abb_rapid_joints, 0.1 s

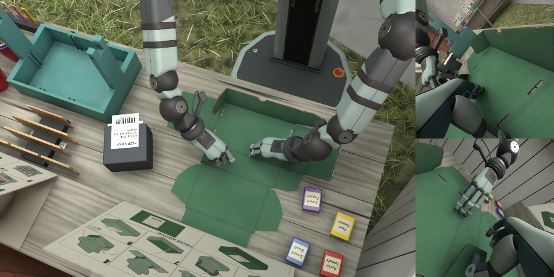R joints 100 15 31 66 -13 -27 -74, 604 -55 40, 5 15 -99, 34 93 15, 27, tips 16 12 90, 13 66 91, 5 37 63, -8 34 56. L joints 104 11 20 72 -20 -34 -83, 544 72 13, 1 -3 -100, -2 100 -3, 81, tips 13 8 102, 18 -89 104, 3 -90 105, -11 -90 102. Torso joints 676. Base. Camera 920 149 1111, -30 -22 -93, -36 93 -10
T_ROB_R: MoveAbsJ [100.2,15.5,31.1,66.1,-13.5,-26.8,-74.3], vmax, fine, tool0;
T_ROB_R: g_MoveTo 27.0;
T_ROB_R: Set_thumb [15.8,12.0,90.2];
T_ROB_R: Set_index [13.2,66.5,91.4];
T_ROB_R: Set_middle [5.2,36.7,62.9];
T_ROB_R: Set_ring [-8.4,33.8,56.0];
T_ROB_L: MoveAbsJ [103.6,11.3,19.7,71.7,-20.2,-33.6,-83.5], vmax, fine, tool0;
T_ROB_L: g_MoveTo 80.6;
T_ROB_L: Set_thumb [13.4,7.7,102.0];
T_ROB_L: Set_index [17.7,-89.0,104.3];
T_ROB_L: Set_middle [3.3,-89.9,105.3];
T_ROB_L: Set_ring [-10.6,-90.1,102.1];
Set_torso [675.7];
Set_base [0.0,0.0,0.0];

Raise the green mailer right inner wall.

T_ROB_R: MoveAbsJ [103.8,19.2,29.5,70.0,-13.6,-26.6,-74.1], vmax, fine, tool0;
T_ROB_R: g_MoveTo 26.8;
T_ROB_R: Set_thumb [13.8,12.0,90.2];
T_ROB_R: Set_index [13.2,66.3,91.3];
T_ROB_R: Set_middle [5.2,36.2,62.7];
T_ROB_R: Set_ring [-8.4,33.8,56.3];
T_ROB_L: MoveAbsJ [102.7,10.6,19.4,70.9,-19.4,-33.8,-83.3], vmax, fine, tool0;
T_ROB_L: g_MoveTo 69.6;
T_ROB_L: Set_thumb [13.8,5.9,102.7];
T_ROB_L: Set_middle [2.5,-84.0,107.2];
